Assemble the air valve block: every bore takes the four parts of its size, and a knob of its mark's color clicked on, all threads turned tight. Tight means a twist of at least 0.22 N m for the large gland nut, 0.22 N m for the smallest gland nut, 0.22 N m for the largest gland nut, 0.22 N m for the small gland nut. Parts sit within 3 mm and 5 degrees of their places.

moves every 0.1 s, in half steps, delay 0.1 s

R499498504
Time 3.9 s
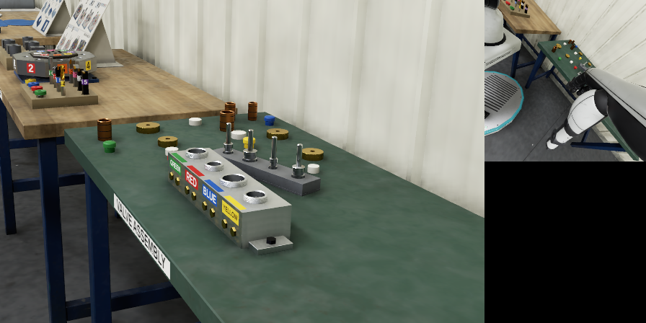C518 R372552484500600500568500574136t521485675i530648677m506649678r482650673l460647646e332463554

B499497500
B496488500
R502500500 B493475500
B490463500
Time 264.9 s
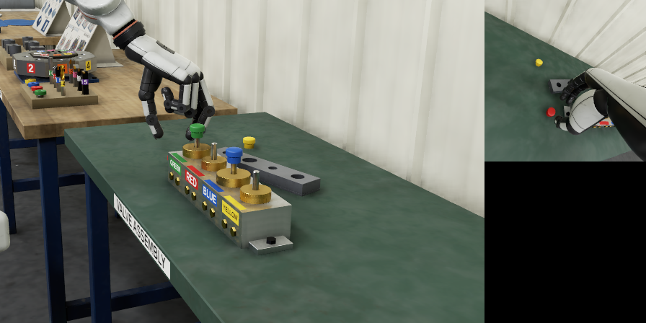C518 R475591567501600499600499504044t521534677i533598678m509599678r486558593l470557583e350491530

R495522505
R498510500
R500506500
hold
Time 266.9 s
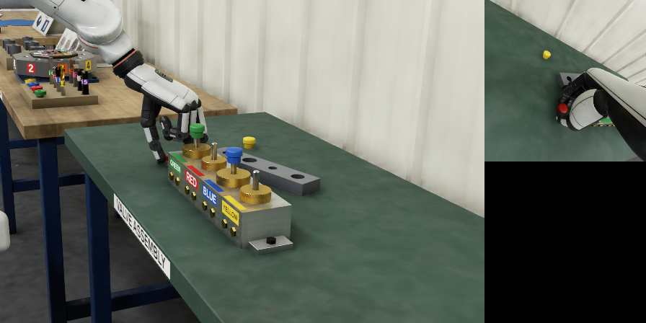C518 R475601568502600500600498504022t522544677i534587678m509587678r486557594l470556584e354491531

Rt501513497i499497499m500494498r500500496l501500496
Ri499495498r500500496
Rt501512497i499494498m499493497r500500496l501501496
Rt501514496i499493498m499492497r500500496l501501496
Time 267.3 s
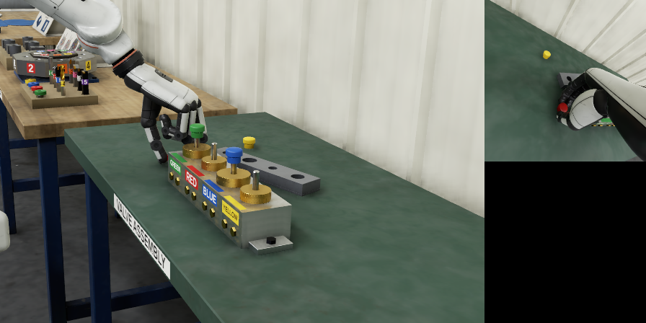C518 R475601568502600500600498504019t522546676i533587678m509586678r486557589l470556580e354491531

Rt501515496i499493498r500500496
R500494500t501516496i499492498m500492497r500501496l500501497
R500486500r499501496l500501497
R500470498t501517495m500491496r499501496l500501497
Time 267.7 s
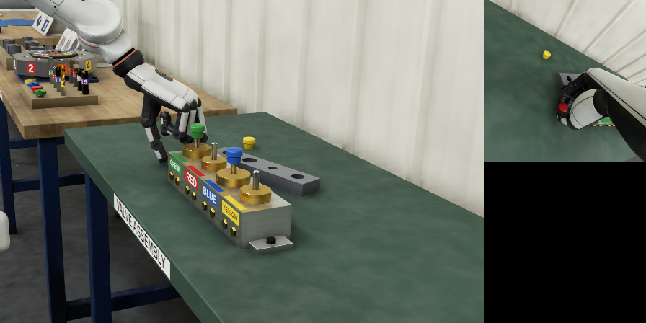C518 R475599568502600500600498504018t522546677i534586678m509585678r486557584l470558575e353491531

R501454496i498492497r499501497l500501497
R504436488r500502497l500501498
R511420479t501519494i498491497m499490496
R517414466500502502500t501521493i499490497m499489496r500502499l500501499
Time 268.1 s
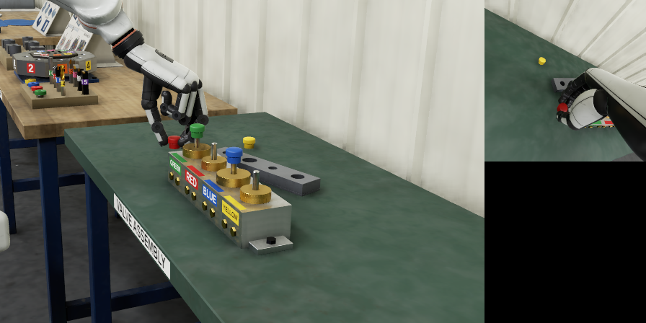C518 R476585565502600500600498504018t522547677i533586678m509585678r486559580l469559573e348491529

R522416454r499502499
R528424441
R533436430500502500500
R537452420
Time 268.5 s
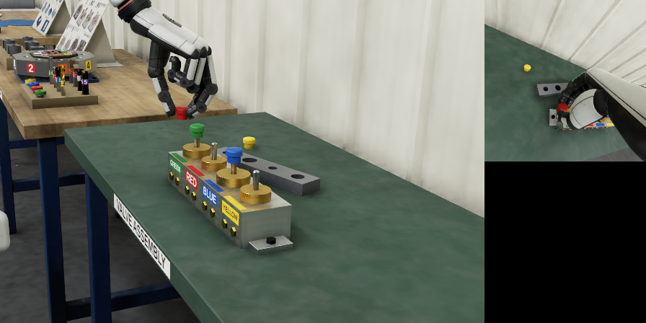C518 R482571553502600501600498502017t522547676i534586678m509585678r485561580l469560572e347491531

R540464412500502500500
R540478410
R540492412498502500500
R537506418
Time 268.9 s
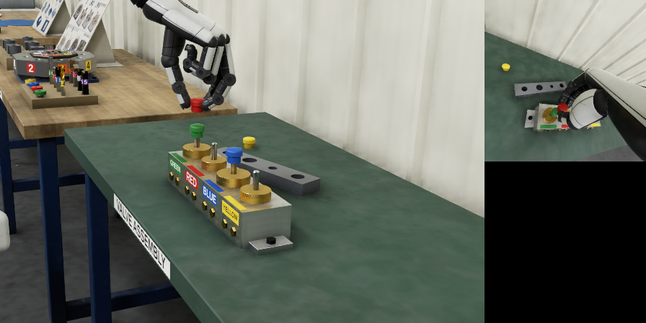C518 R491565534501600501600499501017t522547676i534586678m509585678r485561580l469560572e354491533

R531516429
R523524447498502498500
R517528464
R508524483
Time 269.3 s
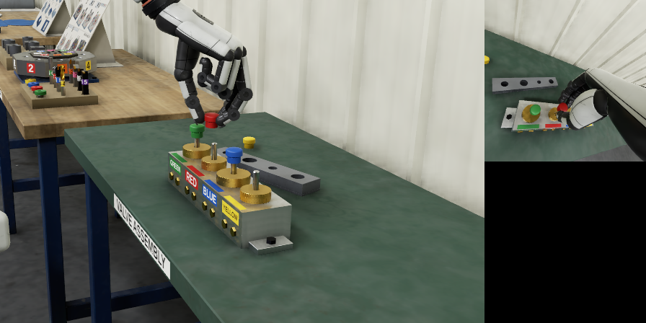C518 R496570522501600501600499501017t522547676i534586678m509585678r485561580l469560572e362490532

R503516494
R498510498
hold
hold
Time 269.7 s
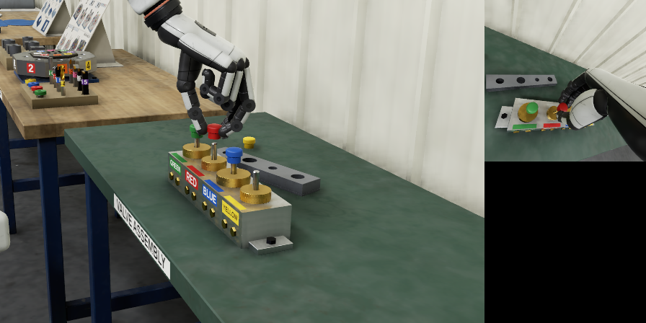C518 R497573521502600500600498500017t522547676i534586678m509585678r485561580l469560572e363490532

hold
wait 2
R498500502
hold
R498498502
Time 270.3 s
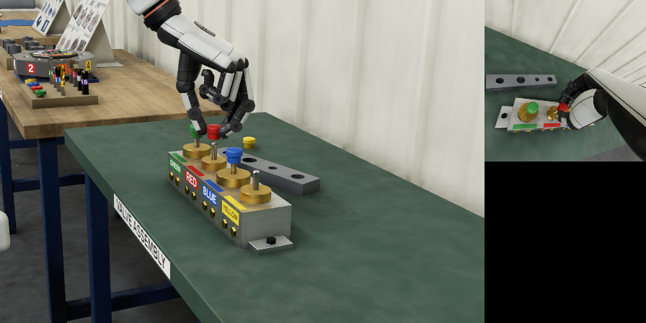C518 R497573521502600500600498500017t522547676i534586678m509585678r485561580l469560572e362490532

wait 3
R500502500
R500504500
R500508500
R500510500
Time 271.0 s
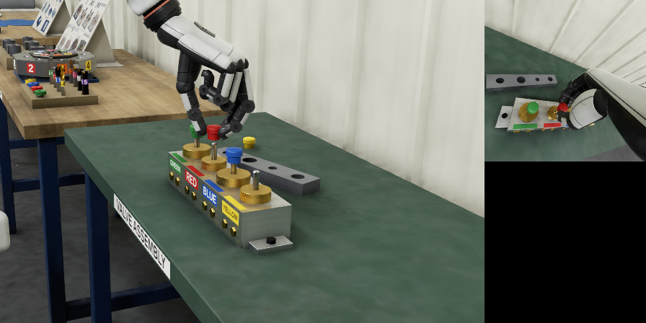C518 R497574521502600500600498500017t522547676i534586678m509585678r485561580l469560572e363490532

R498510500
R498510500
R498510500t501520494m500488495
R500510502
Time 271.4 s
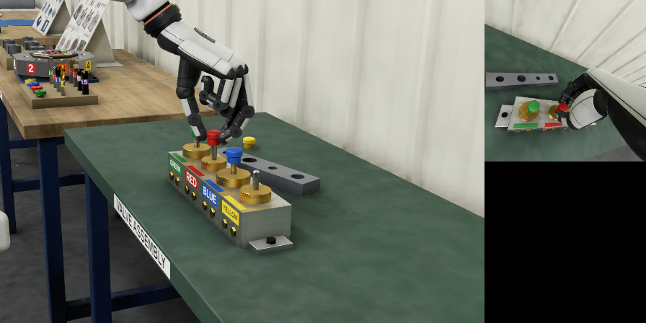C518 R497576521502600500600498500017t522547676i534586678m509585678r485561580l469560572e363491532

R500510502
R498510500
R498514500
R498518502
